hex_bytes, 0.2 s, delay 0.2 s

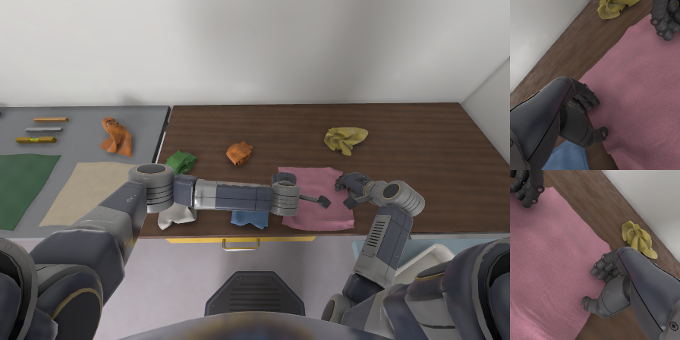R 304 654 313, 0 100 0, -21 0 98, 40, tips 15 20 124, 21 75 125, 4 75 125, -12 75 122, -28 77 109. L 107 654 316, 1 100 1, -19 1 -98, 40, tips 15 -19 124, 21 -74 125, 4 -74 125, -12 -75 122, -28 -77 109. Base. Head 0 57. Camera 1469, 0 84 54, 100 0 0

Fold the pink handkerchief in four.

800800800800800800A5D7F48397FA8007BC8007FF7BD7FC8007B28017FF7B2800800800800800800800A7E80A7C38007FD8488058008418007FE83C8047FD8447F9800800800800800
